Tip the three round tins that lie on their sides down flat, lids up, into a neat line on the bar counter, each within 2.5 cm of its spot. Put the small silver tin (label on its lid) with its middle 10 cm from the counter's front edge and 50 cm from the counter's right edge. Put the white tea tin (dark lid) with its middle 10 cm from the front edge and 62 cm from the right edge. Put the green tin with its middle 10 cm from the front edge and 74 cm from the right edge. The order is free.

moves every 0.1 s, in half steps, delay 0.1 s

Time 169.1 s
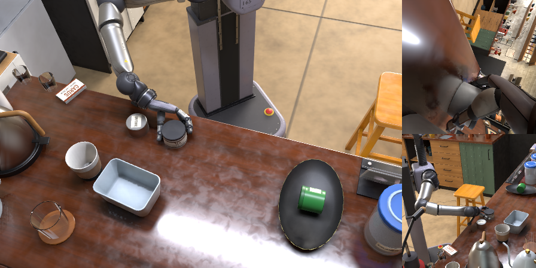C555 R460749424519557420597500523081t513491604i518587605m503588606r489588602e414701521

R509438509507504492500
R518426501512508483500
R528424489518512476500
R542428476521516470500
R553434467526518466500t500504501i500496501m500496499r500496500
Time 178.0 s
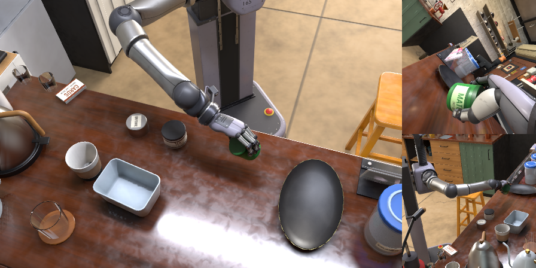C555 R508727398530591472581460458052t513511605i517576606m504575605r490570602e432687478

R444514546482470537500
R446518545483470539500
R449524546483470539500
R450528545485470538500
R451534542485470538500
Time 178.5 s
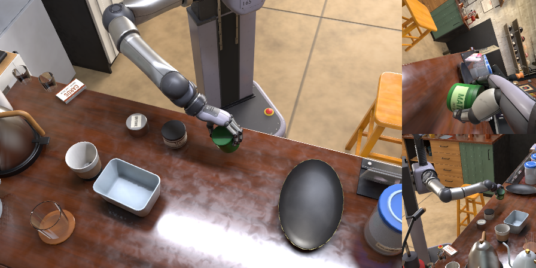C555 R496732407512593464596480481052t512511605i518576606m504575605r490570602e425691485

R456540538485470538500
R461544536484472536500
R471540527487478528500t503531492
R481532520490484522500
R490520511494490511500
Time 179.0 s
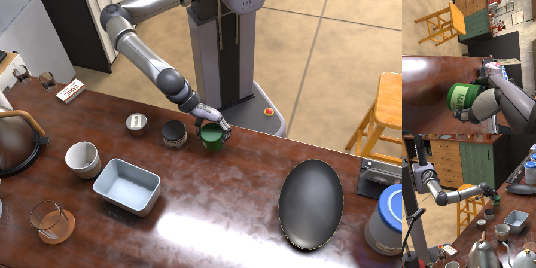C555 R488740413498590456600502500052t513511605i518576606m504575605r490570602e422695490

hold
R501502502499498503500
hold
hold
hold
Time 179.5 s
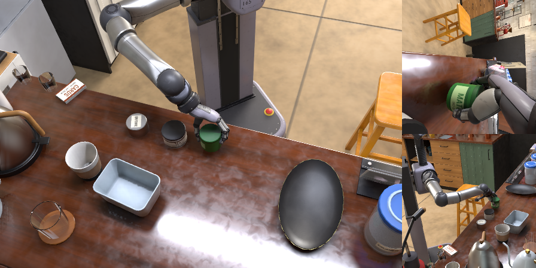C555 R487742414497589455600504502052t513511605i518576606m504575605r490570602e422695490

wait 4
R503502501
R503506501
R501510502
R501512502
R501512502
R503514501
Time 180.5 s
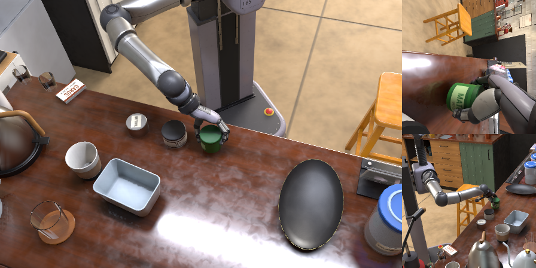C555 R487744414497589455600504502052t513511605i518576606m504575605r490570602e422695490

R503514501
R503514501
R501512502
R501512502
R501512502
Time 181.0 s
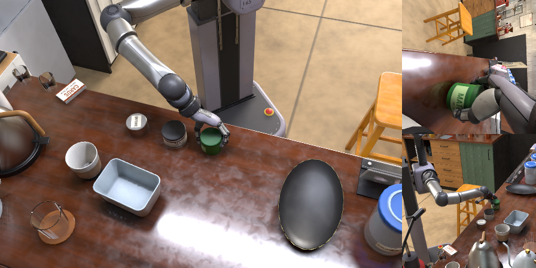C555 R487747413497589455600504502052t513511605i518576606m504575605r490570602e423695490

R501512502
R501514502
R503498501
hold
R502498499
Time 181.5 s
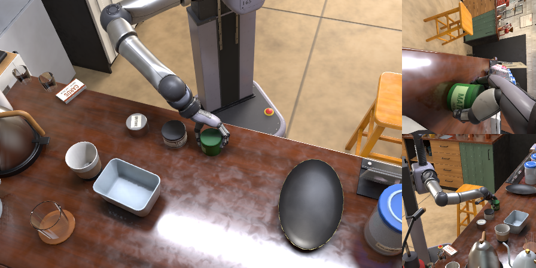C555 R487748414497589454600504502052t513511605i517576606m504575604r490570602e423695489

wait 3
Rt502524495i500487500m500492499r500499500
Rt501508499i500496500m500497500
Rt500499500i500501500m500501500r500501500
Rt500498500i500502500m500502500r500502500
Rt500497500i500503500m500503500r500504500
Rt500497500i500504500m500504500r500505500
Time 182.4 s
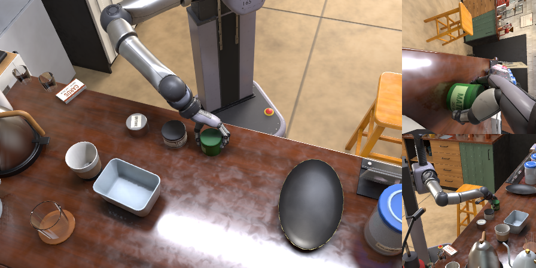C555 R487747413497589455600504502058t513507605i518578606m504577604r490572602e423695489

Rt500489500i500507500m500506501r500508500
Rt500492500i500504500m500503501r500506500
Ri500499500m500499501
Ri500496500m500497500
Ri500496500
Rt500501500
hold
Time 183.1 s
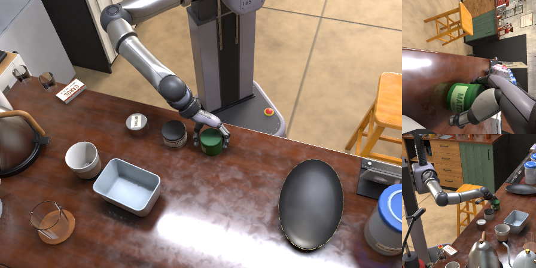C555 R487748414497589455600504502067t513500605i518579606m504579605r490579602e423695489

hold
R501498502
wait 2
R502486504t500491499i500506500m500509500r500507500
R501474506t500490498i500507499m500511500r500511500
R502448514499500498500t500491499i500508499m500509500
R503428525
R503412540498500496500
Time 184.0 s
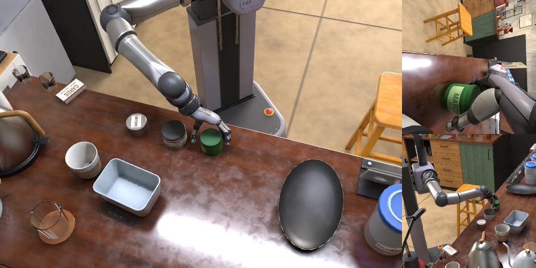C555 R487742415497589454600504502081t513490603i518586605m504589605r490590602e421696492

R503408549497500495500
R503422549497500495500i500501500
R504440542499500494500
R504466527
hold
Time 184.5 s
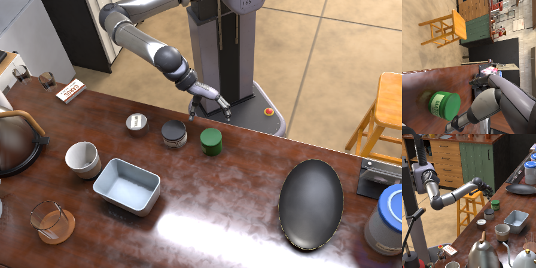C555 R488727424501588453600500502081t513489603i518589604m504589605r490590602e419700498

R502494504500500500500
R503498501
hold
hold
hold
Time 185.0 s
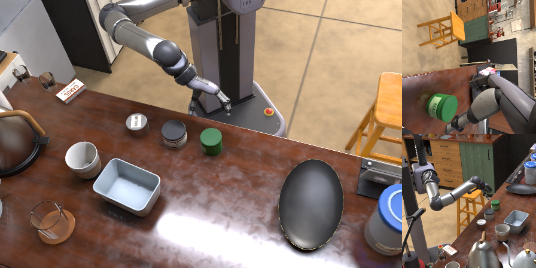C555 R488725424501588453600500502081t513489603i518589604m504589605r490590602e419700498

hold
hold
hold
hold
hold
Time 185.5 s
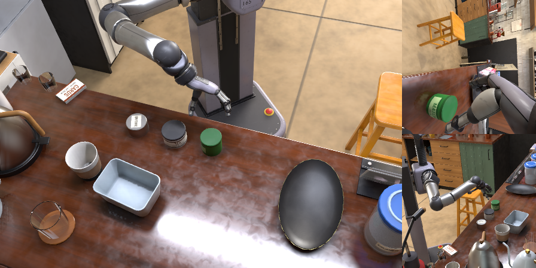C555 R488725424501588453600500502081t513489603i518589604m504589605r490590602e419700498

done
